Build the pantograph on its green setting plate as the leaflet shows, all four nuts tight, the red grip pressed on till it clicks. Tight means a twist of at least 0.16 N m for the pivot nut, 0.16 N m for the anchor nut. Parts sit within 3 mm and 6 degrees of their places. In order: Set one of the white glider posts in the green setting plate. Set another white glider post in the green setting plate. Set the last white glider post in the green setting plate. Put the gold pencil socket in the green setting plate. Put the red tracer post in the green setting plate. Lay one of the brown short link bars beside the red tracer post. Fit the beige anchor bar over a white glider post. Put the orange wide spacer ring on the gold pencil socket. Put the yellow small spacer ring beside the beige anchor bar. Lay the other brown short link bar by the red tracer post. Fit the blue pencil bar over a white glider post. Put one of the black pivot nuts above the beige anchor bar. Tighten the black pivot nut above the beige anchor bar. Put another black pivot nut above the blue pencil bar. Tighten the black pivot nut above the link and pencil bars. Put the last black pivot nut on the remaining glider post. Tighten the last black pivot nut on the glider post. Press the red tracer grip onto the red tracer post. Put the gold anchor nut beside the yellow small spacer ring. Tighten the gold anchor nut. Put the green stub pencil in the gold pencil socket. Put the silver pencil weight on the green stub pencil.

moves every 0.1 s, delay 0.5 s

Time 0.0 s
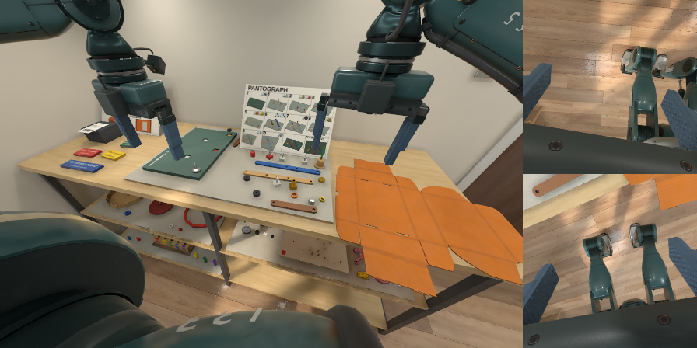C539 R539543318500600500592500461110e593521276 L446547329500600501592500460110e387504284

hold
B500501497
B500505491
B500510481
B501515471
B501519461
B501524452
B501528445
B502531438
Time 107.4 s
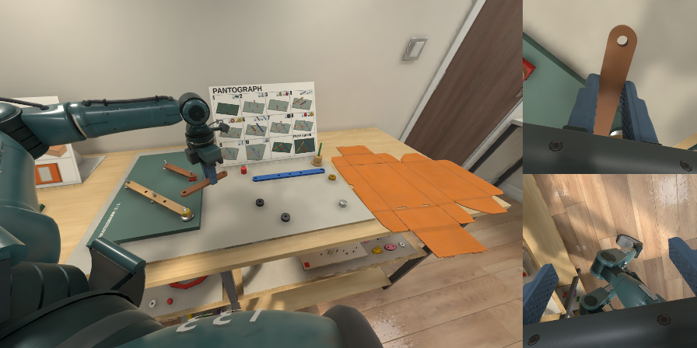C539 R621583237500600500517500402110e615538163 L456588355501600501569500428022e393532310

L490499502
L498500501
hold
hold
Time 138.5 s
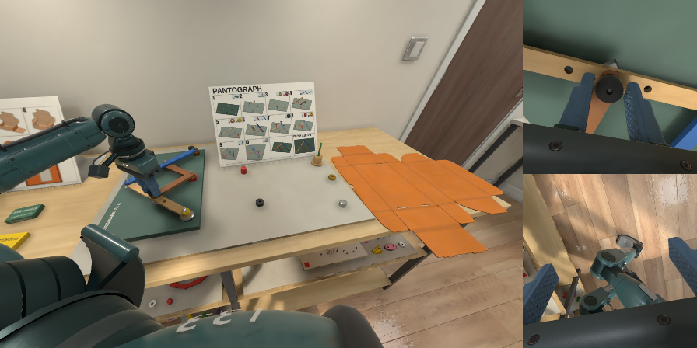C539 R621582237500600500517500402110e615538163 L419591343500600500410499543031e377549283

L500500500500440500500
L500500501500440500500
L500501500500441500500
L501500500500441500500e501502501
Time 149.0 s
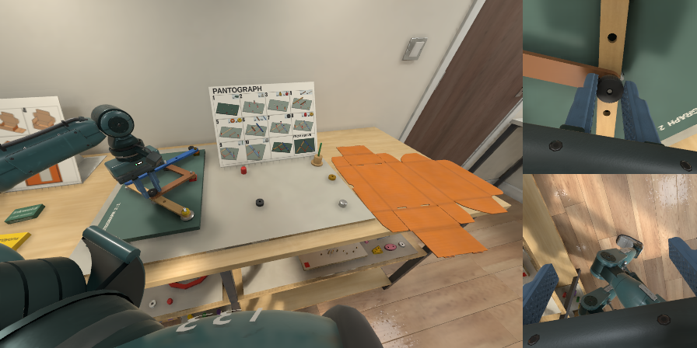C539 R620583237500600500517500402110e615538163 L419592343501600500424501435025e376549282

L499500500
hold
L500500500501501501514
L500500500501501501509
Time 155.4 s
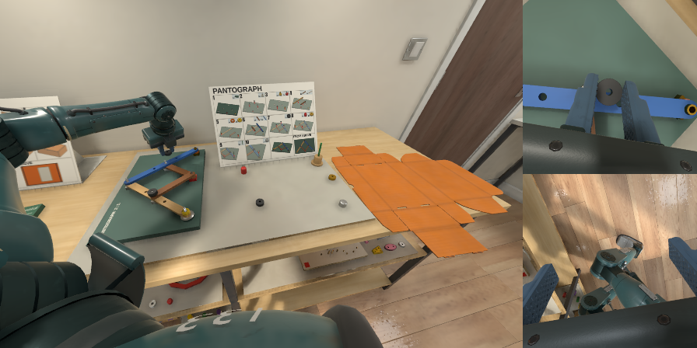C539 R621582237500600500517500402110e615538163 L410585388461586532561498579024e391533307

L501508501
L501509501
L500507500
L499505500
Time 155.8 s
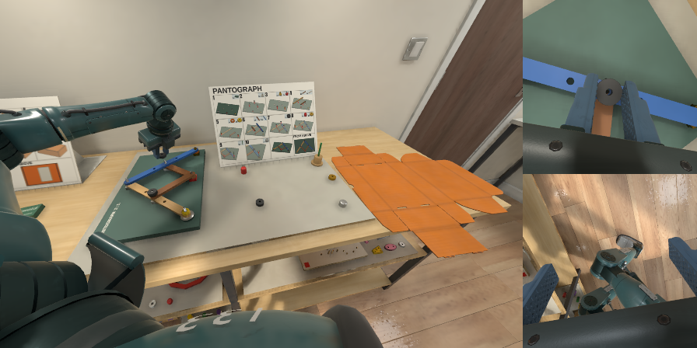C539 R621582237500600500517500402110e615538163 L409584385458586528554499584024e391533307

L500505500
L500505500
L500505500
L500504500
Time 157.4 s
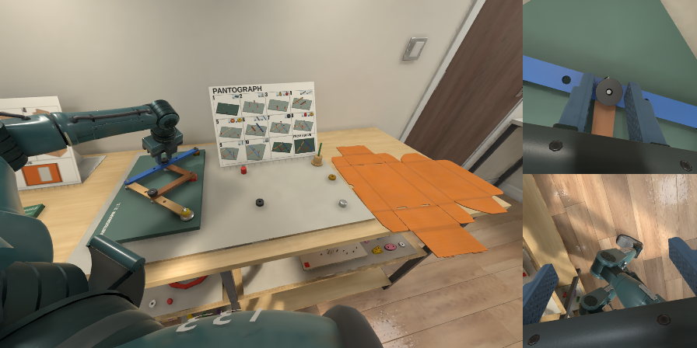C539 R621582237500600500517500402110e615538163 L409590385458586527554500584031e391534308

L502501499490500485500
L502501499490500485500
L502500499491497486500
L501500499495479490500e504497503
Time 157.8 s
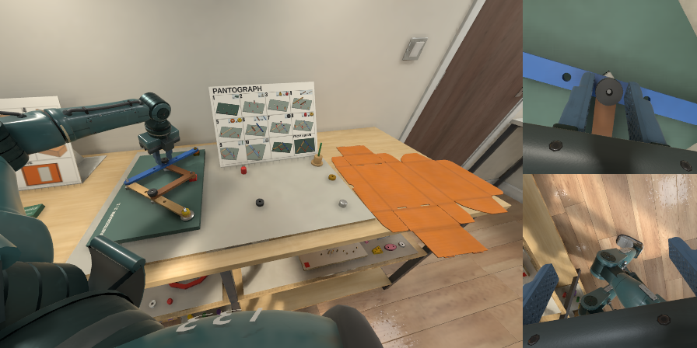C539 R621582237500600500517500402110e615538163 L410591385475596516554500584031e392534308

L500500499499460496500
L500500500500451500500
L500500500500453501484
L500500500500469501500
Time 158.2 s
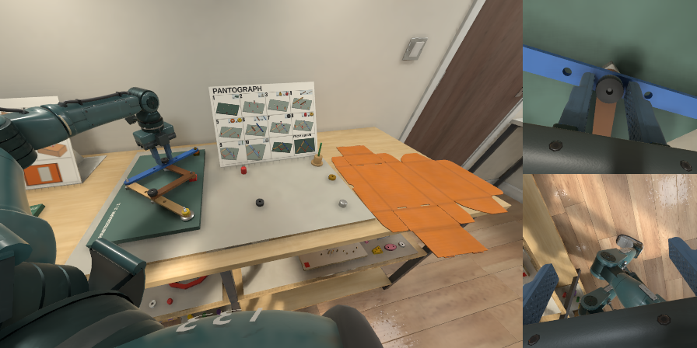C539 R621582237500600500517500402110e615538163 L411591384497600502553500585031e394534311

hold
hold
L500501500500504500500
L500501500500523500500
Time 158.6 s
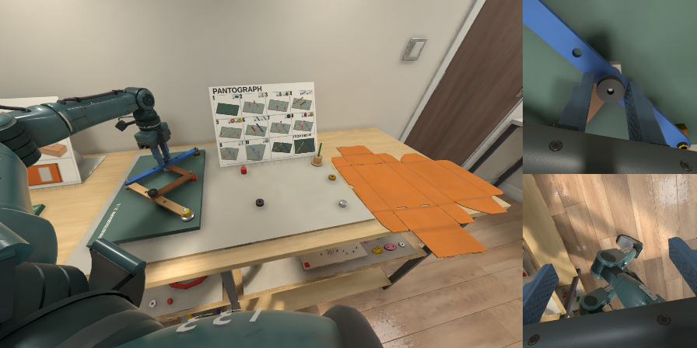C539 R621583237500600500517500402110e615538163 L411591384500600500494500600029e394534311

L500501500500544499500e500499500
L500501500500554499500
L500501501500557500500
L500501501500557500500
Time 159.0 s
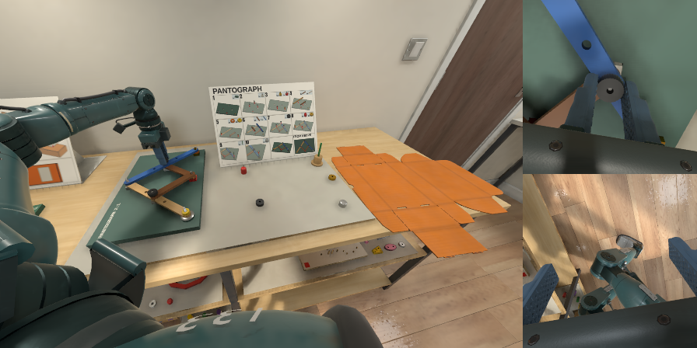C539 R621583237500600500517500402110e615538163 L411591384500600500485500599025e394534311

L500501501500557500500e501497501
L500501501500557499500
L501501501500557499500
L501501501500557500500
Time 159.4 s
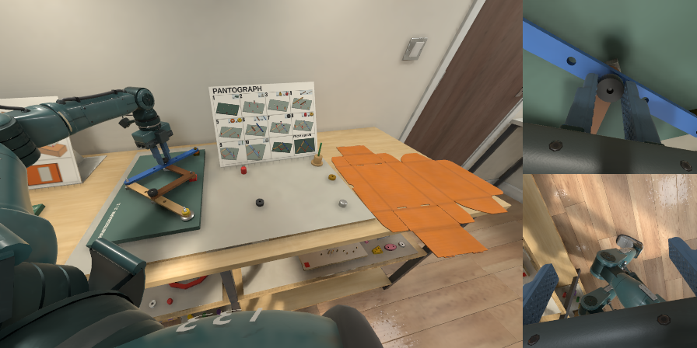C539 R621582237500600500517500402110e615538163 L411591384500600500552500585025e394534311

L501501501500557500500
L501501501500557499500
L501501501500557499500e500498499
L501501501500557499500
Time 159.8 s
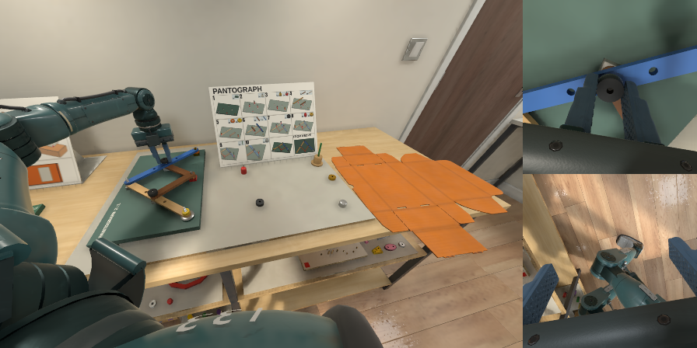C539 R621583237500600500517500402110e615538163 L411591384500600500598500520025e394534311

L501501500500557499500
L501501500500557499500
L501501500500557499500
L502501500500557499500e500500500
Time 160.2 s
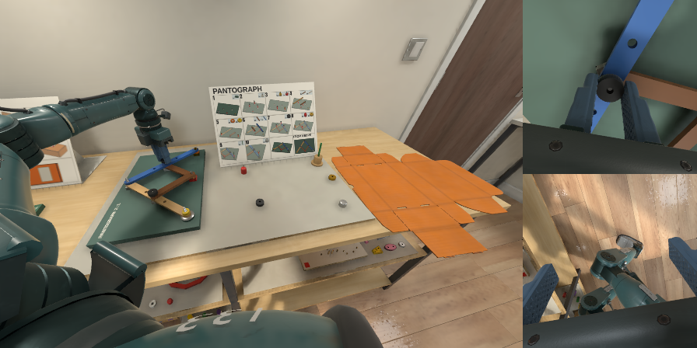C539 R621583237500600500517500402110e615538163 L411591384500600500581500442025e394534311

L501501500500557499500
L501501500500557499500
L501501500500557499500e500500500
L501501500500557500500
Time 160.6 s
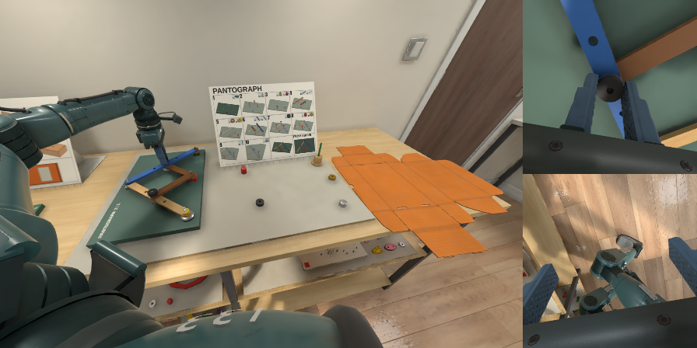C539 R621582237500600500517500402110e615538163 L411591384500600500512500401025e394535311

L501501500500557500500
L501501500499557500500
L501501500499553499500e501498500
L500501500500534499500
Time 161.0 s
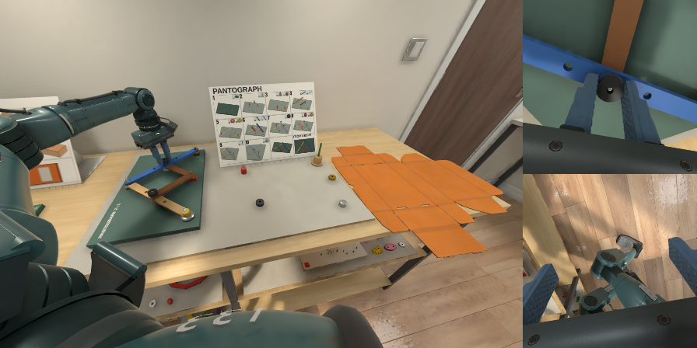C539 R621583237500600500517500402110e615538163 L411591384500600500436500423025e394535311

hold
L500501500500502500500
hold
L500501500500500500514
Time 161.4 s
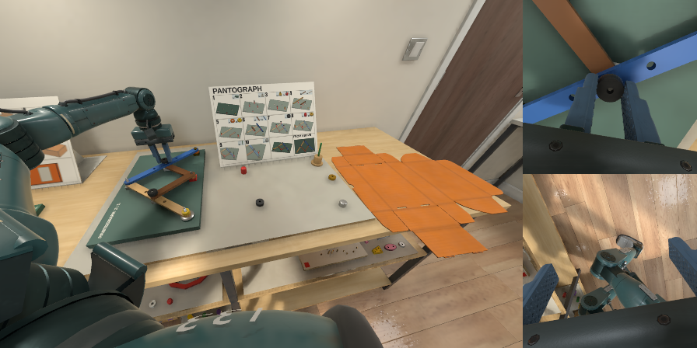C539 R621582237500600500517500402110e615538163 L411591384500600500400500493025e394535311

L500501500500500500506
hold
hold
L500500500500496500500
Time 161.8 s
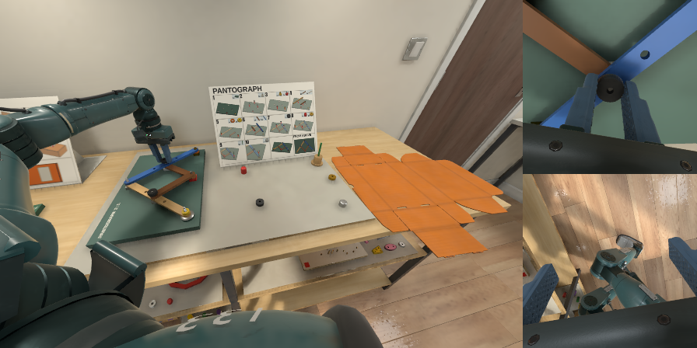C539 R621582237500600500517500402110e615538163 L411591384500600500400500505025e394534311

L500499500500477500500
L500499500500456500500
L500499500500445500500
L500500500500443500500
L500500500500443500500e500498500
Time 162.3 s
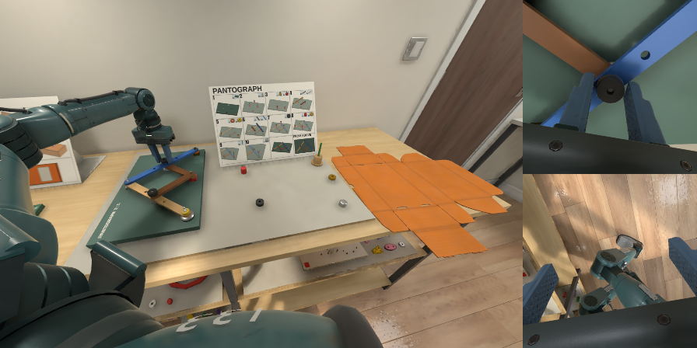C539 R621582237500600500517500402110e615538163 L411591384500600500400500504031e394534311

L500500500500443500500
L501500501500443500500
L500500500500443501500
L500500500500443501500e501497501
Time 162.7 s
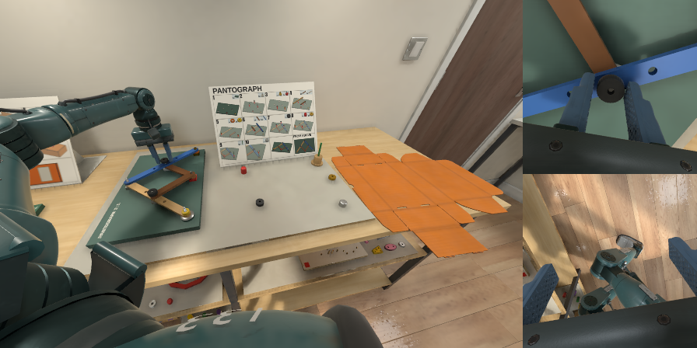C539 R621582237500600500517500402110e615538163 L411591384500600500416500445031e394535311

L500500500500443500500
L500500500500443500500
L500500500500443500500
L500500500500443500500e500497499
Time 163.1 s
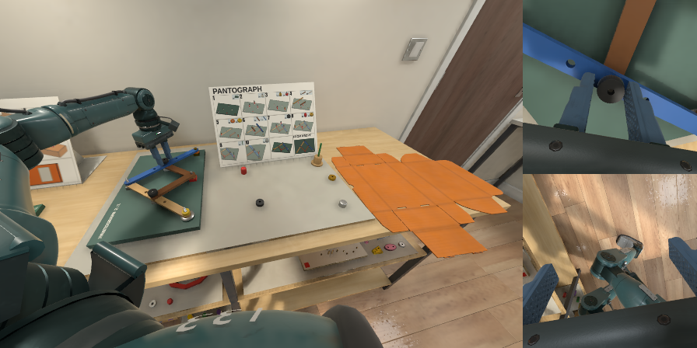C539 R621583237500600500517500402110e615538163 L411591384501600500484500401031e394535311

L500500500500443500500
L500500500500443500500
L500500500500443500500
L500500500500443500500
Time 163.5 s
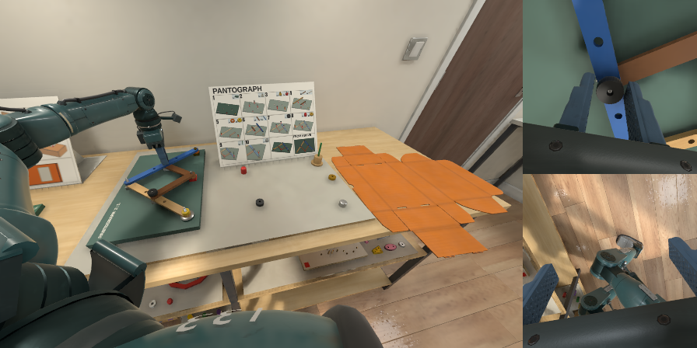C539 R621582237500600500517500402110e615538163 L411591384500600500561500421031e394535311

L500500500500443500500e501497501
L500500500500443500500
L500499500500443500500
L500500500500443500500
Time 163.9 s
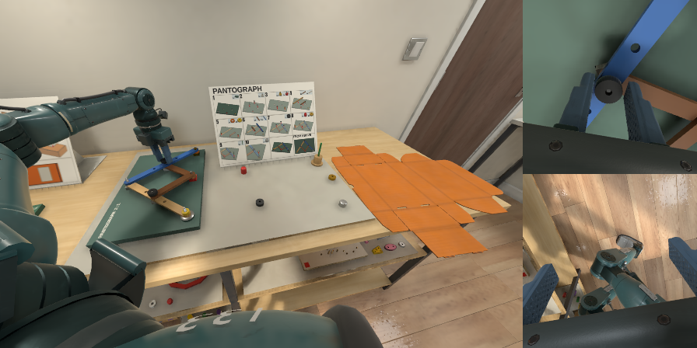C539 R621582237500600500517500402110e615538163 L411591384500600500600500491031e394534311

L500500500500443500500
L500500500500443500500e500497499
L500501500500447501484
L500500500500466501500
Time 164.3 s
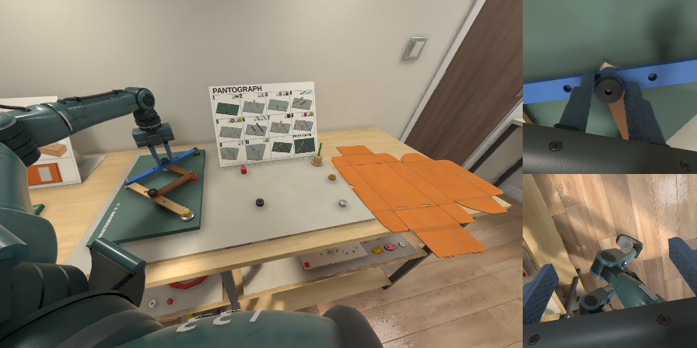C539 R620582237500600500517500402110e615538163 L411591384500600501574499567031e394533311

L500500500500486500500
hold
L500500500500504500500
L500500500500524500500
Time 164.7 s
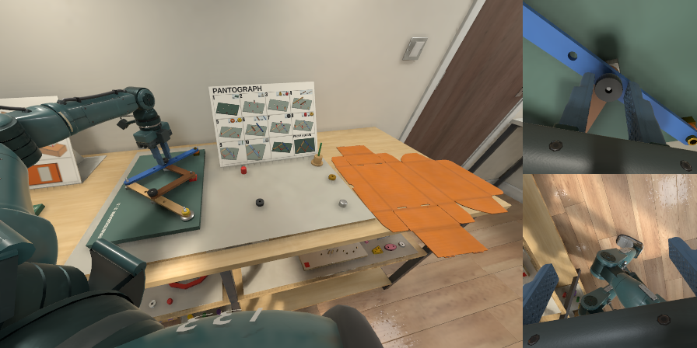C539 R621582237500600500517500402110e615538163 L411591384500600500501500600031e394533311

L500500500500544500500
L500500500500555499500
L500500501500557499500e500499499
L500500501500557500500
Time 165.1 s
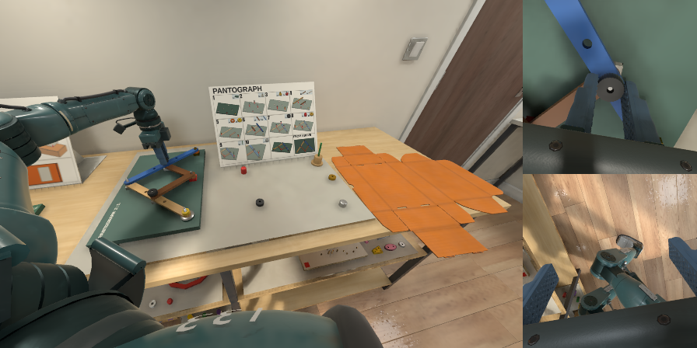C539 R621582237500600500517500402110e615538163 L411591384500600500481500598024e394533311

L500500501501557500500
L500500501501557500500
L500500501500557499500e501498501
L501500501500557500500
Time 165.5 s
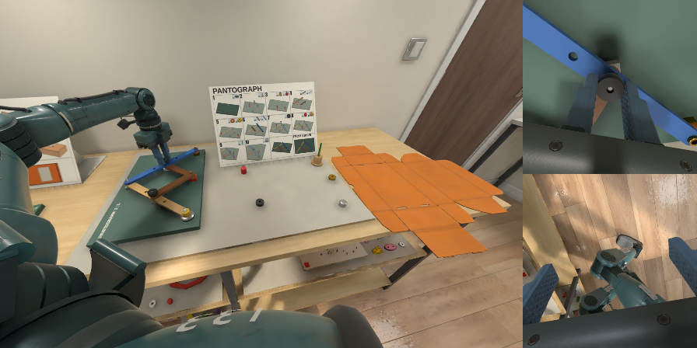C539 R621582237500600500517500402110e615538163 L411591384500600500542500591024e394534311

L501500501501557500500
L501500501501557499500
L501500501500558499500
L501500501500558499500e501498501
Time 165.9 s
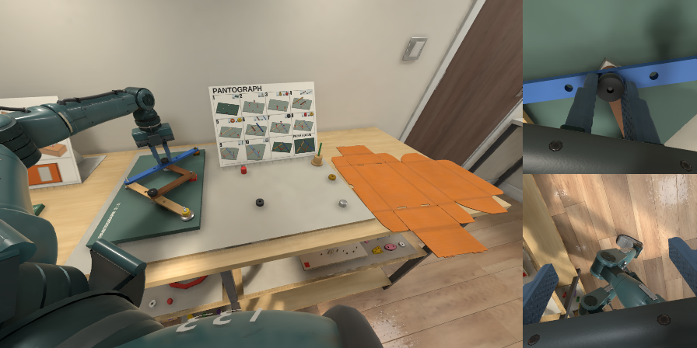C539 R621582237500600500517500402110e615538163 L411591384500600500595500531024e394534311

L502500501500557499500
L502500501501557499500
L502500500501557499500
L502500500500557499500
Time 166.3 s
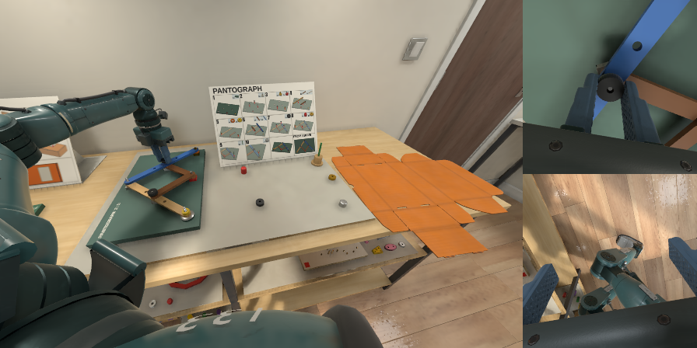C539 R621582237500600500517500402110e615538163 L411591384500600500588500452024e394534311

L502500500500558499500e501498501
L502500500500558499500
L502500500500557499500
L502500500500557499500
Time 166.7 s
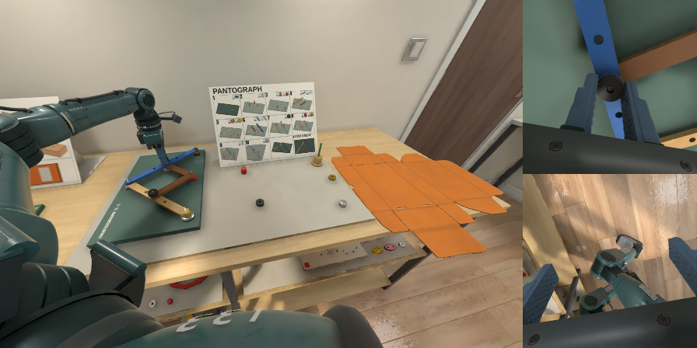C539 R621583237500600500517500402110e615538163 L411591384500600500524500403024e394535311

L502500500500557499500
L501500500500558499500e500499500
L501500500500554499500
L501500500500534499500
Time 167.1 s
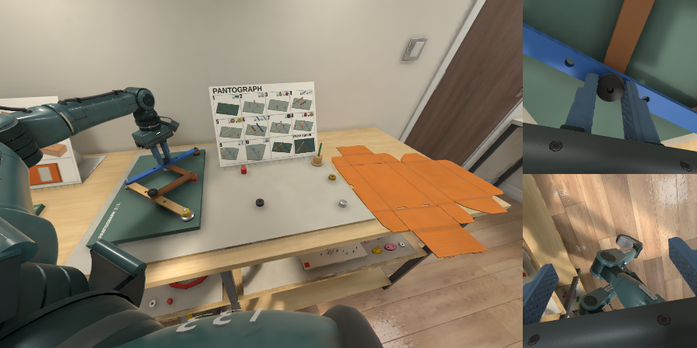C539 R621582237500600500517500402110e615538163 L411591384500600500445500417024e394534311

L501500500500513500500
hold
hold
L501500500500500499514
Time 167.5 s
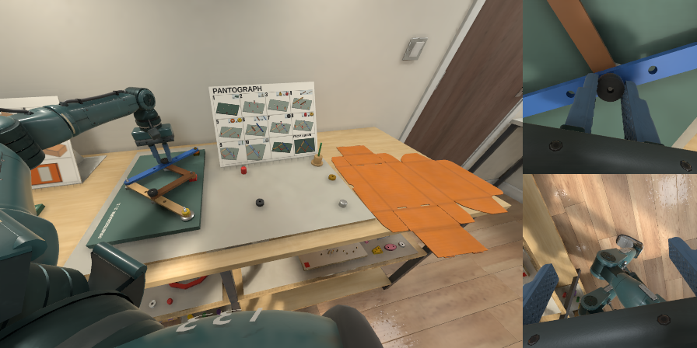C539 R621582237500600500517500402110e615538163 L411591384500600500401500484024e394535311

L501500500500500499507
hold
hold
L499500500500496500500
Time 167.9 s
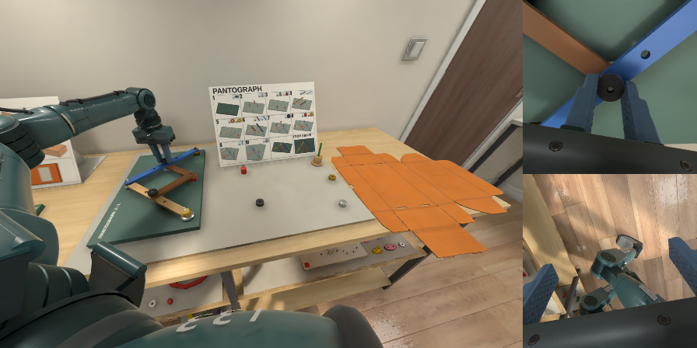C539 R621583237500600500518500402110e615538163 L411591384499600500400499504024e394535311

L500500500500477500500
L500500500500456500500
L500500500500445500500e500499500
L500500500500443501500
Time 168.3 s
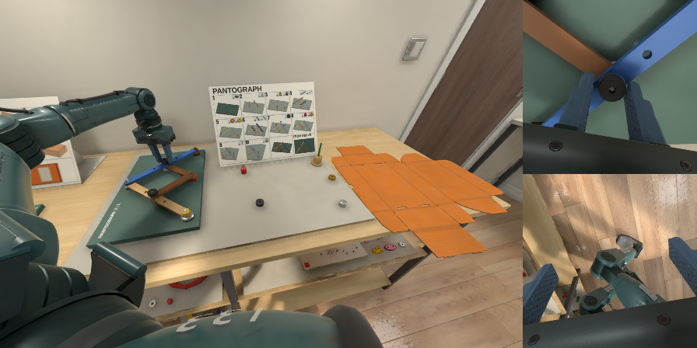C539 R621583237500600500517500402110e615538163 L411591384500600500400500504031e394535311

L500499500500443501500
L500500500500443500500e500498500
L500500500500442500500
L500500500500442500500
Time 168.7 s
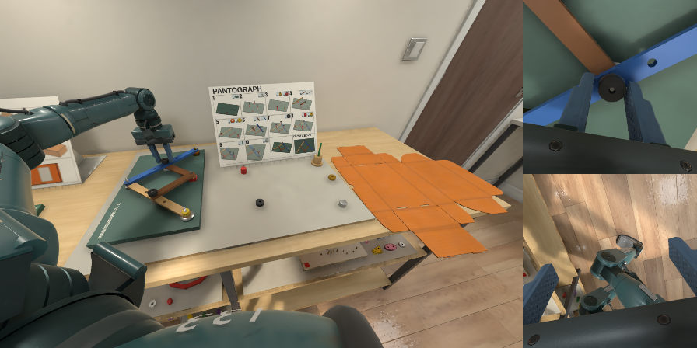C539 R621583237500600500517500402110e615538163 L411591384501600500407501463031e394535311

L500500500500443500500
L500500500500443500500e500499500
L500500500500442500500
L500500500500442500500
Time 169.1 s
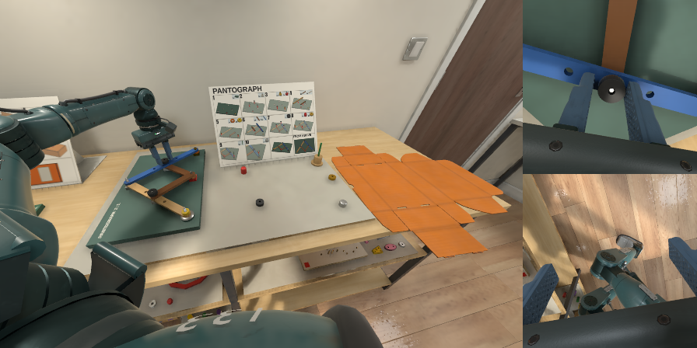C539 R621583237500600500517500402110e615538163 L411591384501600500464500407031e394534311

L500500500499443500500e501498500
L500500500500443500500
L500500500500443500500
L500500500500442500500
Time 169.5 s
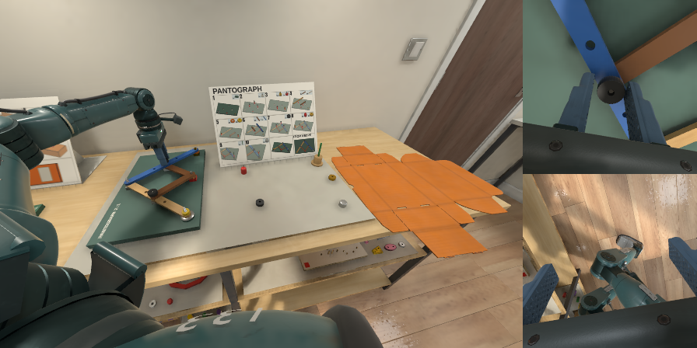C539 R621583237500600500517500402110e615538163 L411591384501600501545500411031e394534311

L500500500500442500500e501498502
L500500500500443500500
L500500500500443500500
L500501500500442500500e501499502
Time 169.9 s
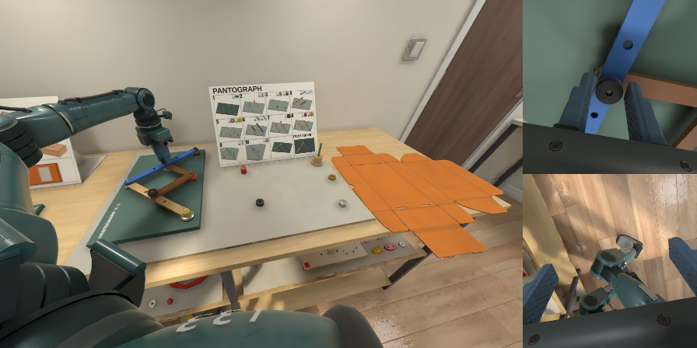C539 R620582237500600500517500402110e615538163 L411591384500600501596500473031e394534311

L500500500500442500500
L500499500500443500500
L499500499500443500500e500497500
L500501500500446500484
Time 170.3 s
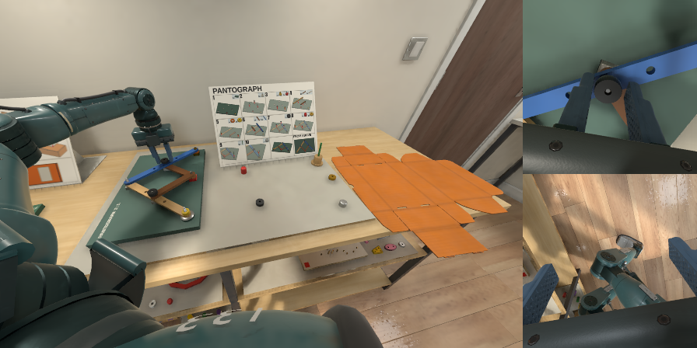C539 R621582237500600500517500402110e615538163 L411591384500600501585499553031e394534311

L501499500500465500500
L500500500
L500500500500498500500
L500500500500504500500
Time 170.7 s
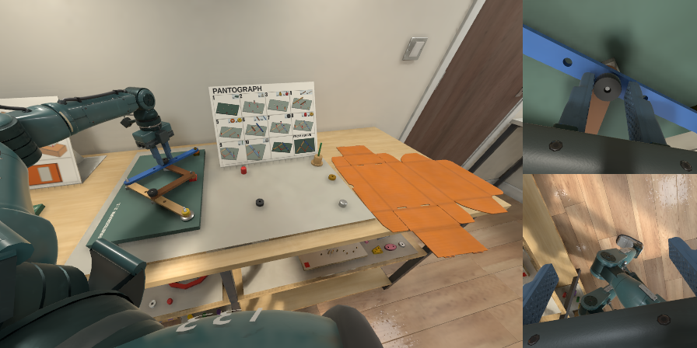C539 R621582237500600500517500402110e615538163 L411591384500600500518500598031e394533311

L500500500500523500500
L500500500500544500500
L500500501500555500500
L500500501500558500500e500499499
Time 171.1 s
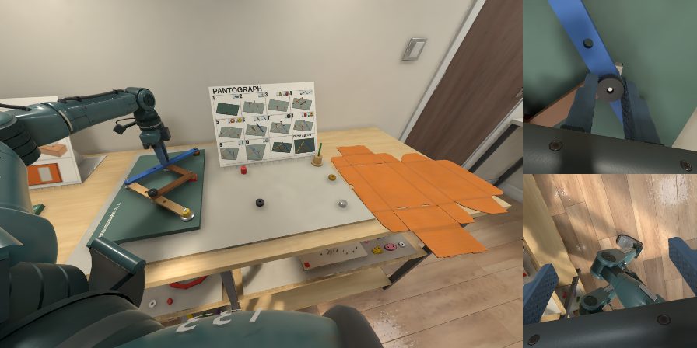C539 R621582237500600500517500402110e615538163 L411591384500600500477500597024e394533311

L500500501500558500500
L500500501501558500500
L500500502501557499500
L500500501500557499500e500499499
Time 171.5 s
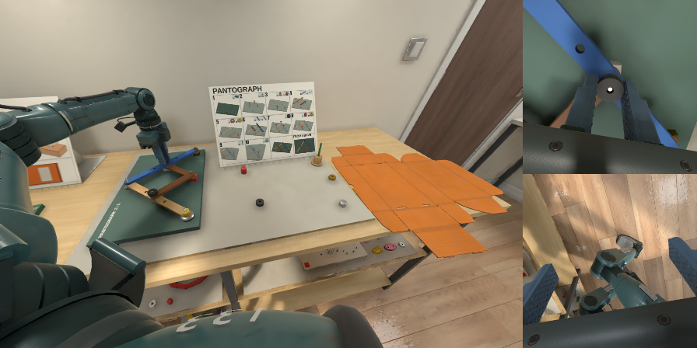C539 R621582237500600500517500402110e615538163 L411591384500600500519500598024e394534311

L501500502500557500500
L501500502501558500500
L501500501501558500500
L501500501501558499500
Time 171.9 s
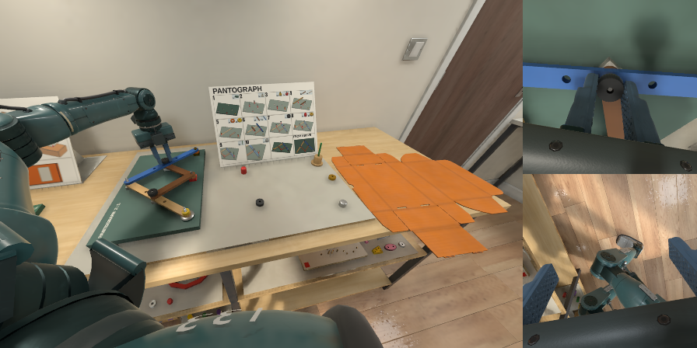C539 R621582237500600500517500402110e615538163 L411591384500600500585500552024e394534311

L501500501500558499500e501498501
L501500501500558499500
L502500501501557499500
L502500501501557499500
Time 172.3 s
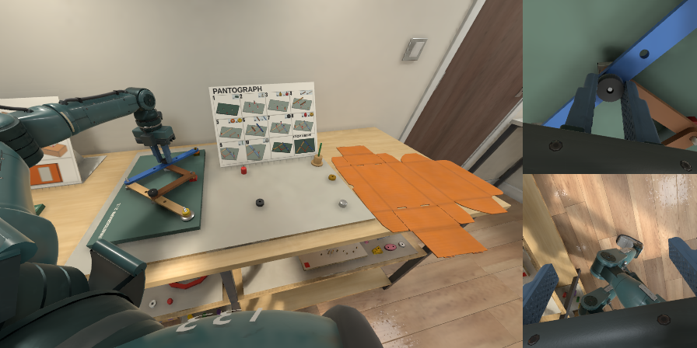C539 R621583237500600500517500402110e615538163 L411591384500600500596500472024e394534311

L502500501500558499500
L502500501500558499500e501498500
L502500500500558499500
L501500500501558499500
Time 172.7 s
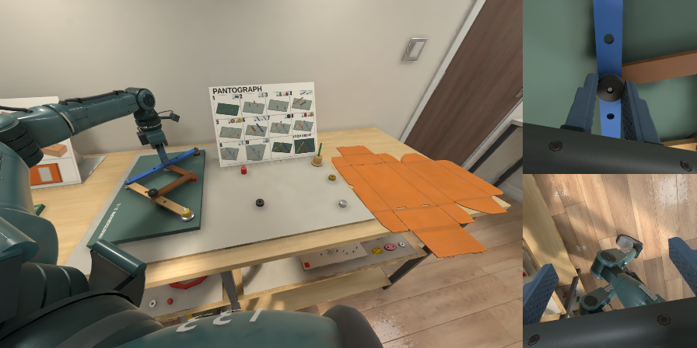C539 R621583237500600500517500402110e615538163 L411591384500600500544500410024e394535311

L501501500500558499500
L501501500500557499500e500499500
L501501501500557499500
L501500501500554499500
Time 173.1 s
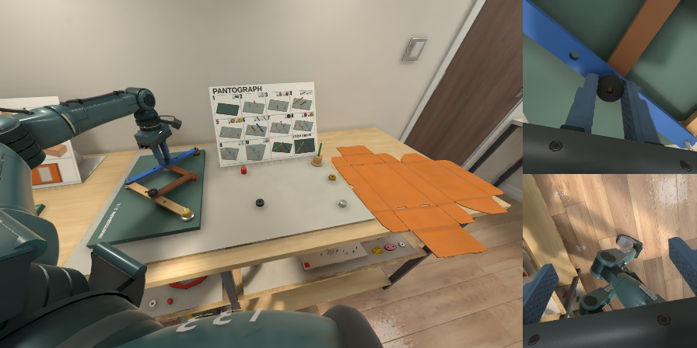C539 R621582237500600500517500402110e615538163 L411591384500600499464500407024e394534311

L501500500500535500500
hold
L501500500501502499500
hold
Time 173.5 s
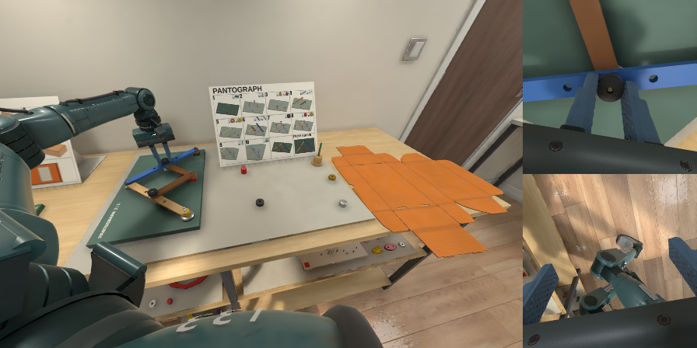C539 R621582237500600500517500402110e615538163 L411591384500600500407500464024e394535311

hold
L501500501500500500514
L501500501500500500507
hold
